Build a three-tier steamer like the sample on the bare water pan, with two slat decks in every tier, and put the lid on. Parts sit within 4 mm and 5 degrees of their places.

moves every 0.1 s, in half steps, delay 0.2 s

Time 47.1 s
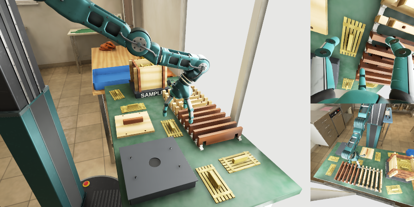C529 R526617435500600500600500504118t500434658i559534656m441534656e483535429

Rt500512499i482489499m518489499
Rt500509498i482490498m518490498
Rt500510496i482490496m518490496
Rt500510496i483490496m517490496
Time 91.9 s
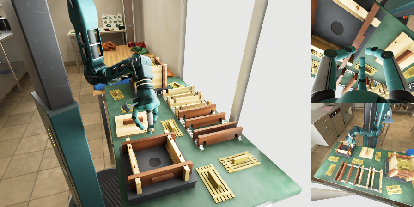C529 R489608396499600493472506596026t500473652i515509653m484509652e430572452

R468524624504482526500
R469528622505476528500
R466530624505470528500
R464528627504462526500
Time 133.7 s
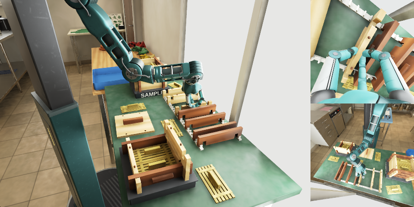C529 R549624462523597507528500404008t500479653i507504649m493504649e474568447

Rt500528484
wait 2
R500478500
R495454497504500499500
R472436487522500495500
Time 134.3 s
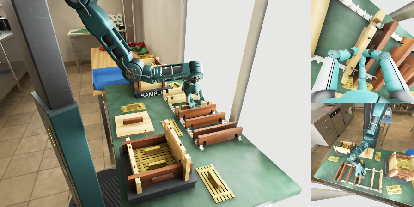C529 R549624462523597507528500404008t500480652i507504649m493504649e474568447

R445430472537504491500
R427430446535520492500
R419432428523538498500
R420442416508556510500
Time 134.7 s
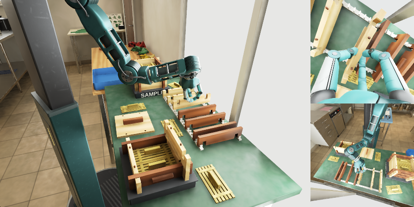C529 R545613460526595517527509404008t500480652i507504649m493504649e468571444

R426450409498570524500
R431454406492578525500
R432454404485580519500
R428458401483576508500
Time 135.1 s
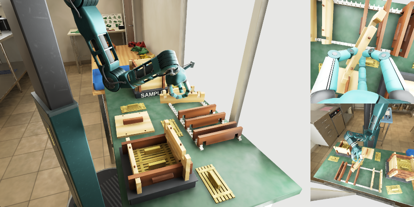C529 R526598441530594517488521403008t500480652i507504649m493504649e454576440

R426462401482570499500
R425468398483562494500
R425474396486556490500
R426492394491548494500
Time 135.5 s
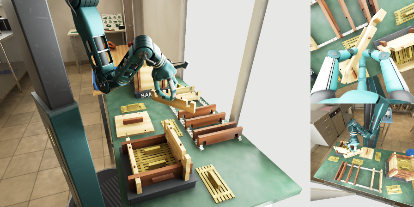C529 R511589419526596491437509423008t500480652i507504649m493504649e445578441

R426508392500542500500
R429524391508536508500
R431534390511530515500
R435542392508526517500
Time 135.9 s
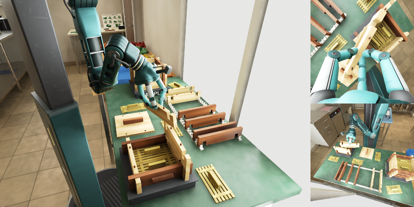C529 R495586397524594477414510450008t500480652i507504649m493504649e439579440

R437544397504522516500
R446540412498514510500
R457532433495510505500
R476518463495506503500
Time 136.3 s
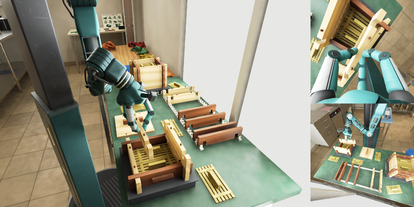C529 R481595374510598480405503468008t500480652i507504649m493504649e439577430

R491506487
R499502498498500501500
hold
hold
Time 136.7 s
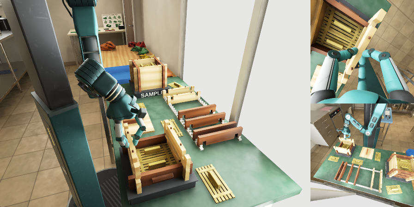C529 R474599365507597478404500473008t500480652i507504649m493504649e438576427

hold
R502506500498500501500
R501512502495502503500
R501514502
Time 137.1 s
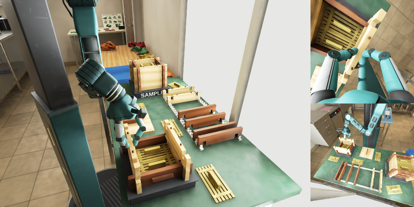C529 R475600364506597477404500473008t500480652i507504649m493504649e438576428

R502512500
R500514500
R500514500
R500508500
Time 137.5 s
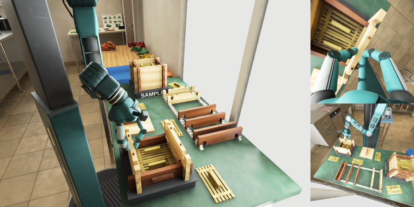C529 R475603365505597475404498474008t500480652i507504649m493504649e438577430

hold
hold
Rt500491500i507504500m493504500
Rt500486499i507504499
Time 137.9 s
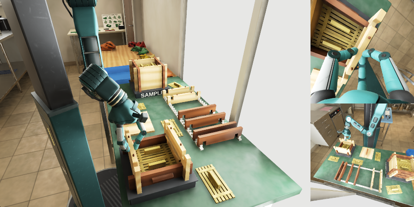C529 R475604365505597475404498473007t500480652i507504649m493504649e438577431

Ri507504499m493504499
Ri509505501m491505501
Rt500503501i506503503m494503502
Rt500506501i502501503m498501503
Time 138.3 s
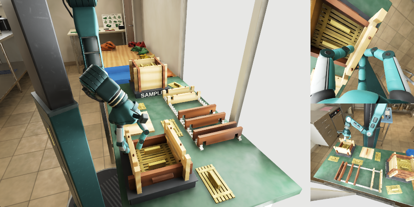C529 R475604365505597475404498473025t500467651i513508648m487508648e437577431

Rt500506501i499499503m501500503
R500500500i498499502
hold
hold
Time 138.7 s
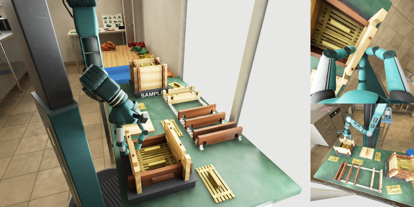C529 R475604365505597475404498473028t500472652i517510651m483510652e437577431

hold
R500480500
R506460501502498499500
R534448505509496498500
R567444513517494498500
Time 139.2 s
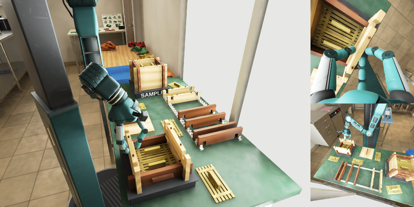C529 R475601365505597475404498473026t500473652i516509652m484509652e438577430

R592456530519490499500
R606474548517484498500
R607490565513474499500
R605500572508468500500
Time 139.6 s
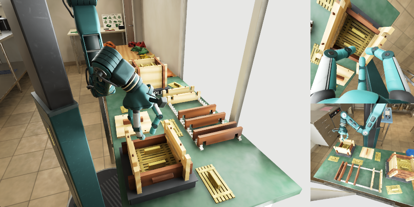C529 R490591370507599487406503467026t500473652i516509652m484509652e445573421

R602508578506460501500
R598516579503452503500
R595526580503446503500
R591534581501442502500
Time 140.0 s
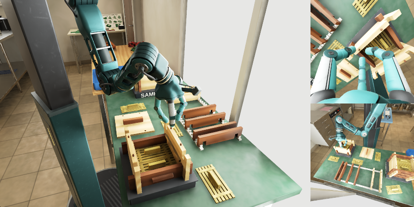C529 R511591384508599494415504448026t500473652i516509652m484509652e456570421

R586542584500436500500
R584546585499432496500
R579548586500430494500
R577550586498430493500
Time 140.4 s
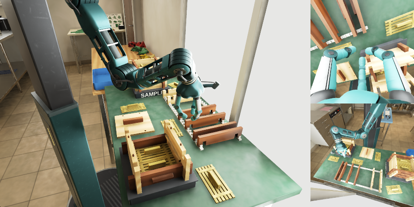C529 R533600404507600498451502413026t500473652i516509652m484509652e468567424

R571548584499430489500
R565544578500434485500
R555536568499444481500
R543528556499456479500
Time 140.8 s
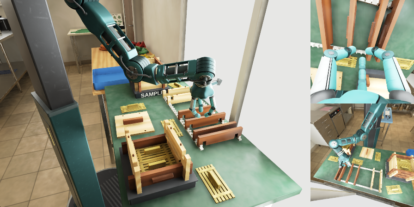C529 R548609421512599502495502400026t500473652i516509652m484509652e480561429

R523516533500474485500
hold
hold
hold
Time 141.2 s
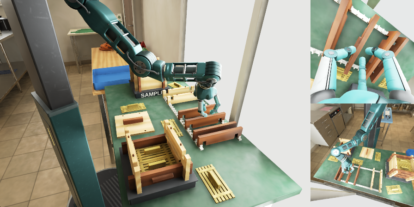C529 R557616433523597506529499404026t500473652i516509652m484509652e487557433

R500500500
hold
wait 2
R500514500
R500528500
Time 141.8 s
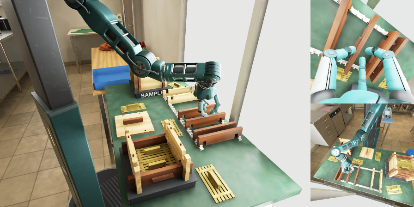C529 R557616433523597506528500404026t500473652i516509652m484509652e487557433

R500530500
R500528500
R500520500
R500512500
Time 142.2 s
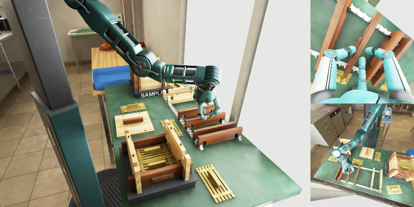C529 R557620433523597506528500404026t500473652i516509652m484509652e487557433

R500506500
hold
hold
Rt500508500i492496500m508496500
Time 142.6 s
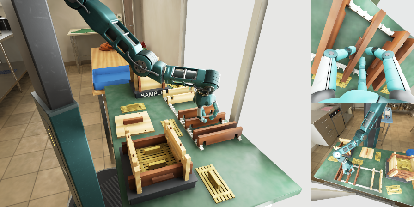C529 R557623433523597506528500404026t500473652i516509652m484509652e487556433

Rt500516498i484491491m516491491
Rt500524490i484491491m516491491
Rt500528482i494496499m515491490
Rt500528482i485492489m515492489
hold
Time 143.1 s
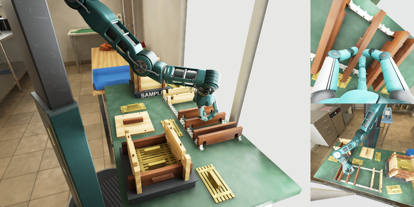C529 R557623433523597506528500404009t500479653i507504649m493504649e487556433

Rt500527484
hold
hold
R500478500
